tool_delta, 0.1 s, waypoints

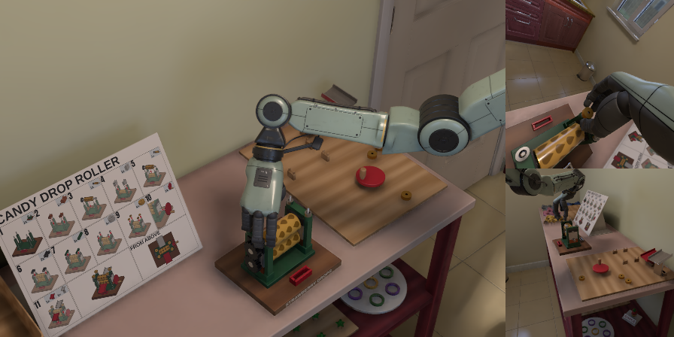R 34 1185 1154, 0 100 0, -23 0 -97, 27, tips 20 33 148, 31 79 149, 8 79 149, -13 49 80. Base. Camera 1358, 0 66 75, 100 0 0

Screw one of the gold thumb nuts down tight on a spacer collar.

R501500500500500488499t500500500i500500500m500499500r500500499 B501500500
